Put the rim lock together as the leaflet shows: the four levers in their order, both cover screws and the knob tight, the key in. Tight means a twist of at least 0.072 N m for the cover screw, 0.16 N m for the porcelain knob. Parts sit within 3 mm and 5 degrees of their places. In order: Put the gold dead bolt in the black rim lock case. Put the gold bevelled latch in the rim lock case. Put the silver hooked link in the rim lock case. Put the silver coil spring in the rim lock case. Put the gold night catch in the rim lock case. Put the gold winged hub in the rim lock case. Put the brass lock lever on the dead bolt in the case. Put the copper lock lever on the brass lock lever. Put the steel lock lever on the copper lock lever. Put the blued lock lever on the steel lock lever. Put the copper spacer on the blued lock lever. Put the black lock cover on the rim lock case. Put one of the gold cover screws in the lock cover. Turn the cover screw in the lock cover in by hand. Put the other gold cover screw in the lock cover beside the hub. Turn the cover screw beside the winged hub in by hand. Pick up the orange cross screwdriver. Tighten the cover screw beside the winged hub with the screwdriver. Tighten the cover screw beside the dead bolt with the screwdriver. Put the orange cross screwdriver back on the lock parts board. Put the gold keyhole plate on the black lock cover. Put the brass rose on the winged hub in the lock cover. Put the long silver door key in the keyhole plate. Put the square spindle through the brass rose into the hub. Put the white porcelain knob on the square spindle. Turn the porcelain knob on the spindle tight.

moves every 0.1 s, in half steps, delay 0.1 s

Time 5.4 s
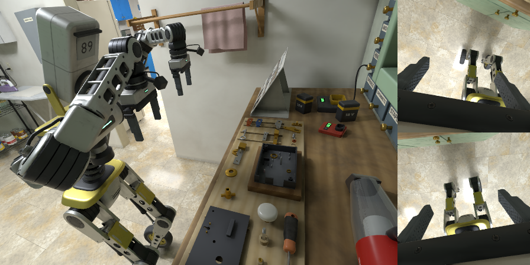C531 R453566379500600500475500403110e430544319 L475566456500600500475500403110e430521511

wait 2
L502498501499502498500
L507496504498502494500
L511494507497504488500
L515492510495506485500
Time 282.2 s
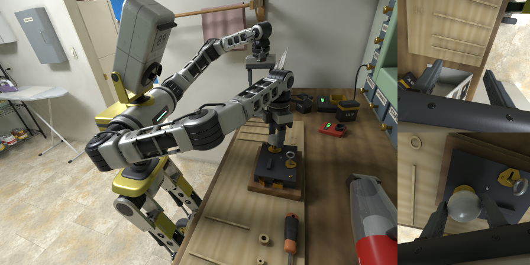C531 R553603396500600500510500400055e494557355 L555577463500600500408500540070e510542515

R500502500500608500490
R500502500500616500490
R501502502500616500500
R501502502500614500500e496488501
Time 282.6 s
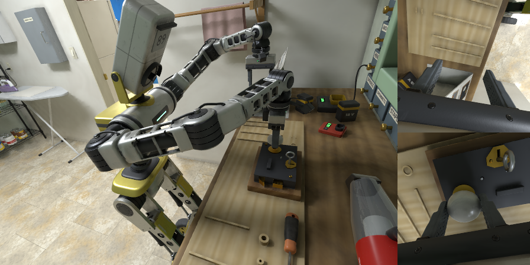C531 R552603396500600500463500407050e494557355 L555577463500600500408500540070e510542515

R501502502500614500500
R501502504502616499500
R501502504502616499500
R501502504501616497500
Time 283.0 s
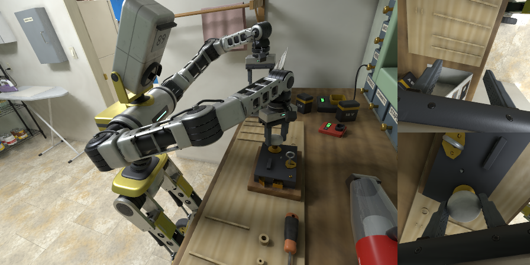C531 R552603396500600500402500479050e494554355 L555577463500600500408500540070e510542515

R503502503501616497500
R503502503502616499500
R504502505502616499500
R504502505499616498500
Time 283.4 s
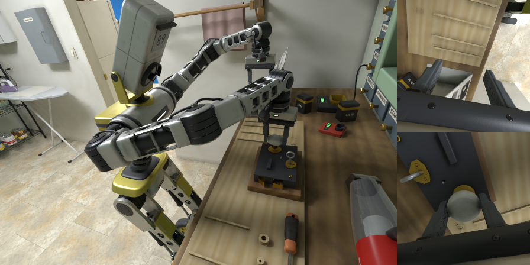C531 R552603396499600500421500562050e493553355 L555577463500600500408500540070e510542515

R505502502499616498500
R505502502501614497500
R505502502501614497500
R505502502501616497500e498484505
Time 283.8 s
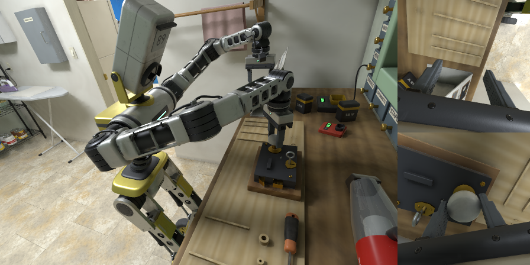C531 R552603396499600500497500600050e493552356 L555577463500600500408500540070e510542515

R505502502499616498500
R504502500499616498500
R504502500499616498500
R504502500499616498500
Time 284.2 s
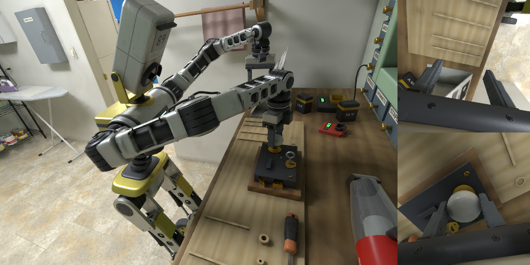C531 R552603396499600500574501567050e492549357 L555577463500600500408500540070e510542515

R504502499499616498500
R504502499499616498500
R504502499499616498500
R504502499499608498500
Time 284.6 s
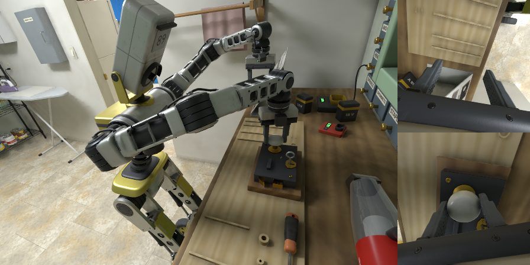C531 R552603396499600500599501486050e492547358 L555577463500600500408500540070e510542515

R502500499499568498500
hold
hold
hold
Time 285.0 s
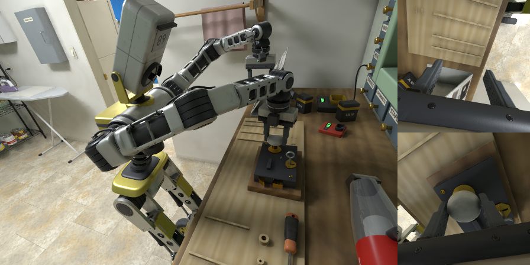C531 R552603396500600500579500438050e491545358 L555577463500600500408500540070e510542515

R502500499500452500514
R502500499500404500507
R500502500500386500500
R500500500499384498500
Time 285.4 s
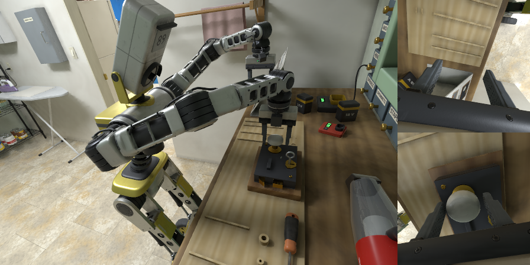C531 R553603396500600500595500470057e492547358 L555577463500600500408500540070e510542515

R500500500499384498500
R500500500500384500500
R500500500500384500500
R500500500500386500500
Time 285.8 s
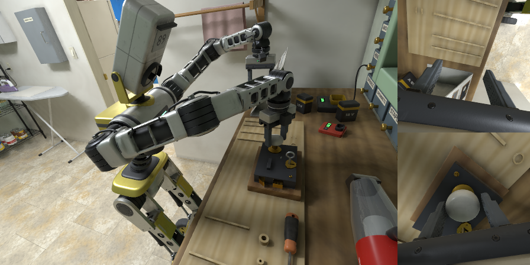C531 R553603396500600500584500554057e492549356 L555577463500600500408500540070e510542515

R500500500500386500500
R500500500500384500500
R500502500500384500500
R500500500500384500500
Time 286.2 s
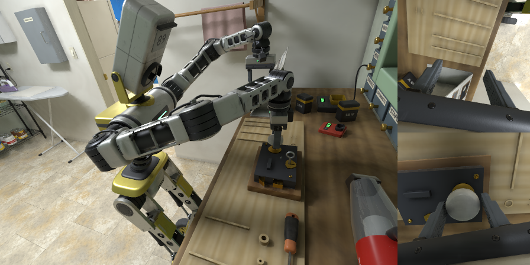C531 R553603396500600500513500599057e493552356 L555577463500600500408500540070e510542515

R500500500500384500500e500502500
R500500500500386500500
R500500500500386500500
R500500500500384500500
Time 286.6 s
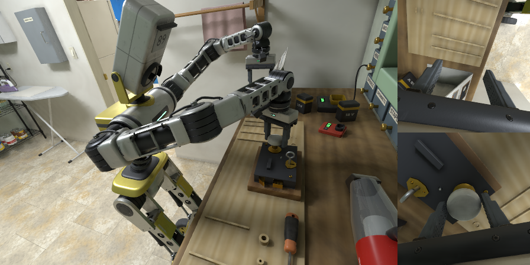C531 R553603396500600500432500574057e493553356 L555577463500600500408500540070e510542515

R500500500500384500500
R500500500500384500500
R500500500500384500500
R500502500500384500500
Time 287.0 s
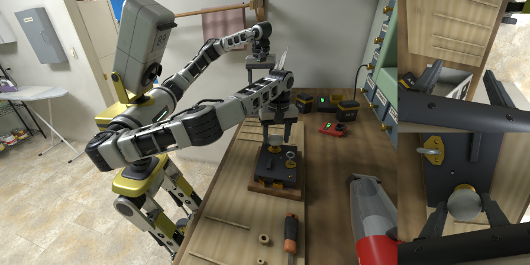C531 R553603396500600500400500495057e494555355 L555577463500600500408500540070e510542515

R500500500500384500500
R500500500500386500500
R500500500500386500500
R500500500500384500500
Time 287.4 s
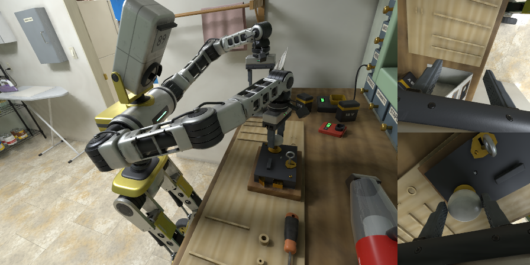C531 R553603396501600500439500420057e494556355 L555577463500600500408500540070e510542515

R500500500500384500500
R500500500500392500460
R500500500500434500460
R500500500500476500490
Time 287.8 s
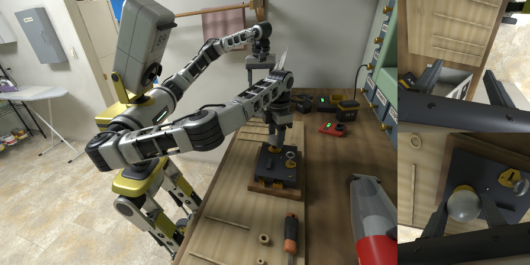C531 R553603396500600500520500402051e494558354 L555577463500600500408500540070e510542515

R500500500500496500490
R500500500500500500490
hold
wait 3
R500500500500542500500
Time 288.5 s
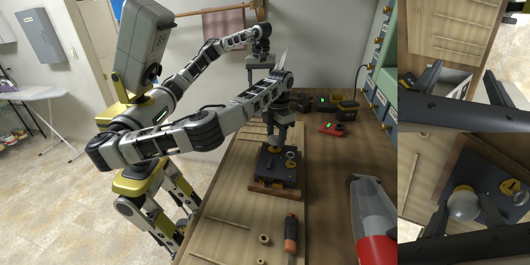C531 R552603396500600500530500405050e494558354 L555577463500600500408500540070e510542515

R500500500500584500500
R500500500500598500500
R500500500500600500500
R501500502500600500500e500490504
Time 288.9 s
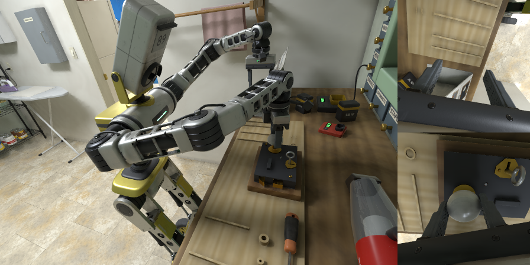C531 R552603396500600500481500402050e494557354 L555577463500600500408500540070e510542515

R501500502500600500500
R501500502500600500500
R501500502502598499500
R501500502502598499500
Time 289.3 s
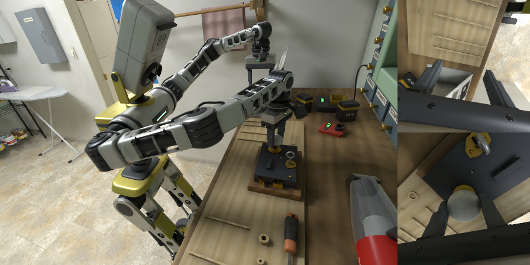C531 R552604396500600499419500442050e494556355 L555577463500600500408500540070e510542515

R501500502502600499500
R501500504502600499500
R503500503502600499500
R503500503502600499500
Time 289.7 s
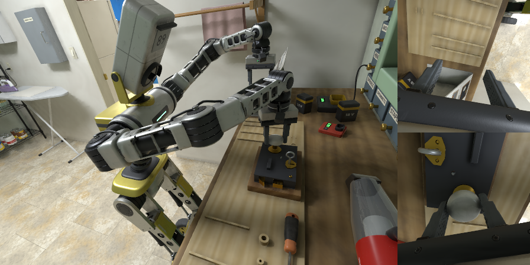C531 R552604396500600500400500503050e494555355 L555577463500600500408500540070e510542515

R503500503501600497500e499486503
R503500503501598497500
R503500503501598497500
R503500503499600498500
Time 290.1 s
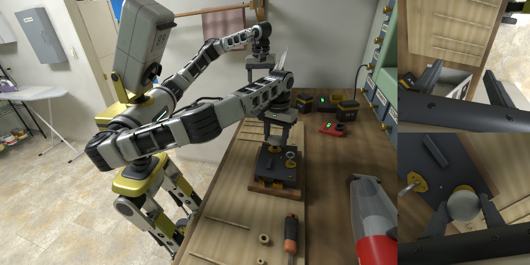C531 R552604396499600500436500577050e493553355 L555577463500600500408500540070e510542515

R503500503499600498500
R505500502501600497500
R505500502501596497500
R505500502501574497500
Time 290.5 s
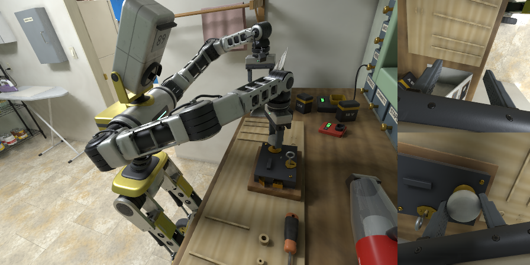C531 R552604396499600500506500600050e493551356 L555577463500600500408500540070e510542515

R504500500501550497500
R504500500501540497500
R504500500499538498500
R504500500499538498500
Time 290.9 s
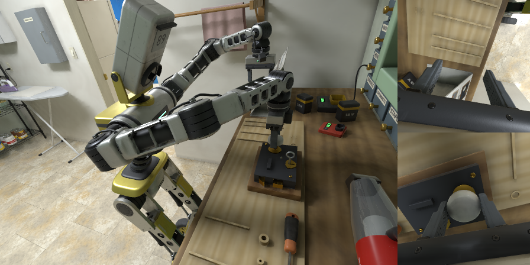C531 R552604396499600500545500589050e493550356 L555577463500600500408500540070e510542515

R504500500499538498500
R504500500499538498500
R504500500499540498500
R504500500499540498500
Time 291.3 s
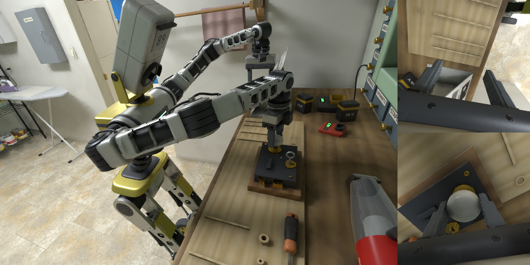C531 R552604396500600500570500572050e492550356 L555577463500600500408500540070e510542515

R504500500500540500500
R500500500500490500500
hold
R501500502
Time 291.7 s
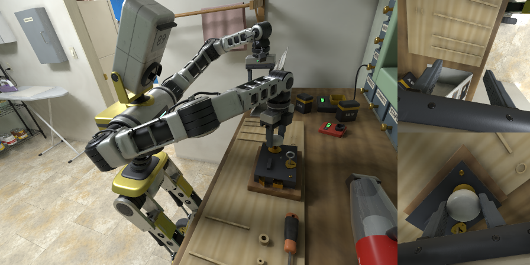C531 R552604396500600500577500563051e492549356 L555577463500600500408500540070e510542515

hold
hold
R503500501501478502500
R505500502501454502500
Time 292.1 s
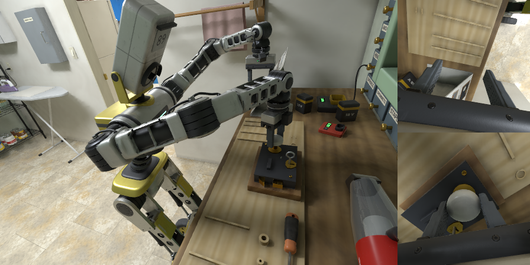C531 R552604396500600500575500567050e492549356 L555577463500600500408500540070e510542515

R503500503502444499500
R503500503502442499500
R503500501502442499500
R501500502502444499500
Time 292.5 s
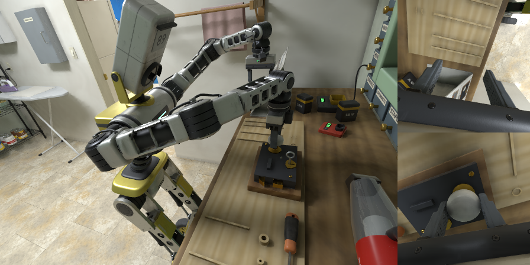C531 R552604396499600500545501589050e493551356 L555577463500600500408500540070e510542515

R501500502502464499500
R501500502502490499500
R501500502502514499500
R501500502502530499500
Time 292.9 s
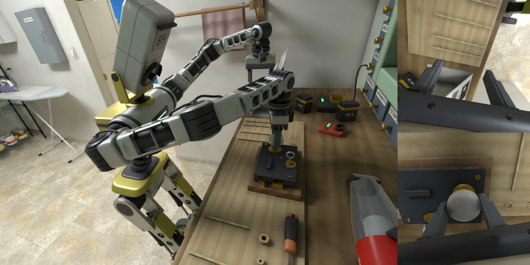C531 R552604396499600500521500598050e493552356 L555577463500600500408500540070e510542515

R503500501500524500500
hold
hold
R501500502501500497514
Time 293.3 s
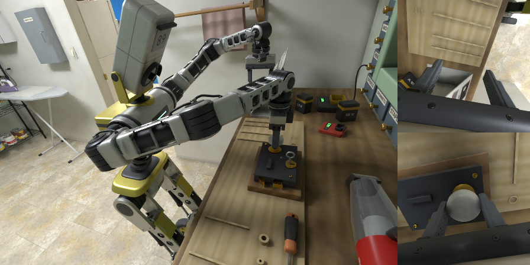C531 R552604396499600500535501594050e493552357 L555577463500600500408500540070e510542515

R501500502501500497506
R502498499
R502480499
R497462499
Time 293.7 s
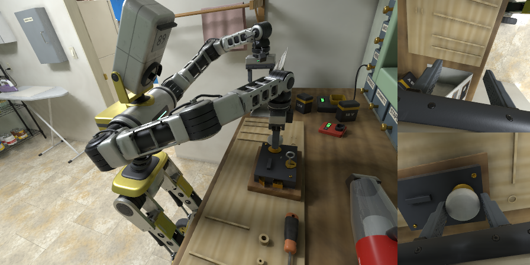C531 R553604396500600500535500594056e493551356 L555577463500600500408500540070e510542515

R487450490
R475450473
R450468449
R429488427500500500533
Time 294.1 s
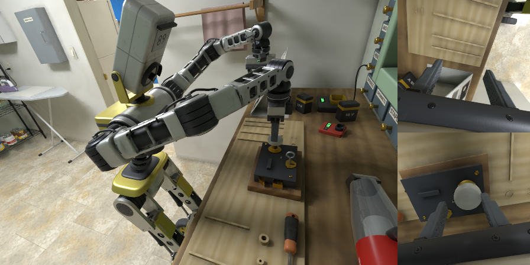C531 R550594394500600500535500594056e491546353 L555577463500600500408500540070e510542515

R417498414
R412500412e434484391
R412500412
R412502412
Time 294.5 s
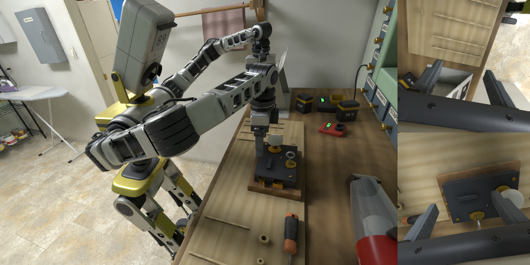C531 R533592377501600500535499594089e478542329 L555577463500600500408500540070e510542515

R412502412
R410500413
R412500412
R419502418
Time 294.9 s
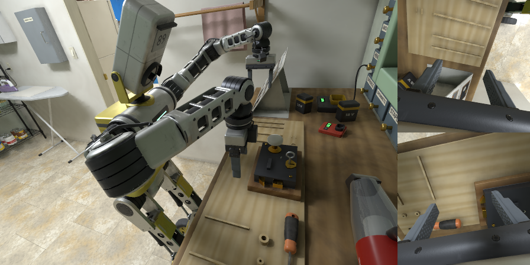C531 R513592358501600501535499594089e460543309 L555577463500600500408500540070e510542515

R437510437
R458514458e449516475
R479510480e475504491
hold
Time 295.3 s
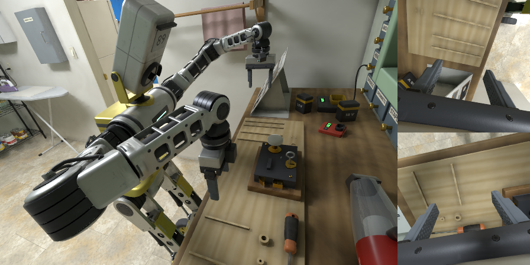C531 R499594344500600501535499594089e443548299 L555577463500600500408500540070e510542515

R500502500
hold
hold
hold
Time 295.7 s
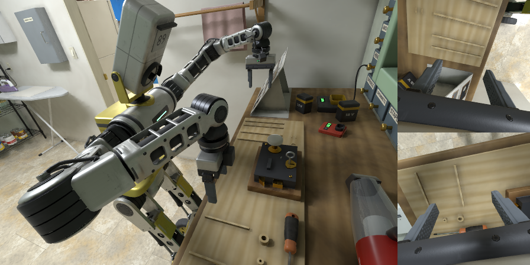C531 R499594343500600500535500594089e442548299 L555577463500600500408500540070e510542515

hold
hold
hold
hold
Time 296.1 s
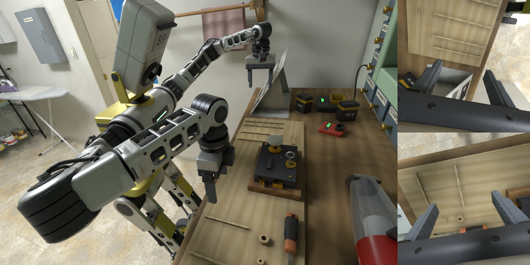C531 R499595343500600500535500594089e442548299 L555577463500600500408500540070e510542515

hold
hold
hold
hold
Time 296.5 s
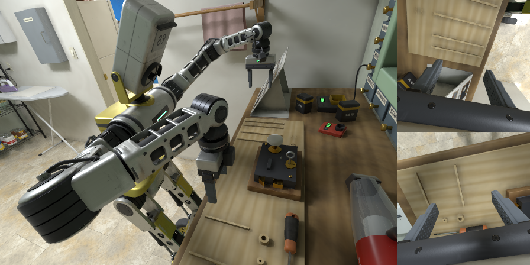C531 R499595343500600500535500594089e442548299 L555577463500600500408500540070e510542515

done
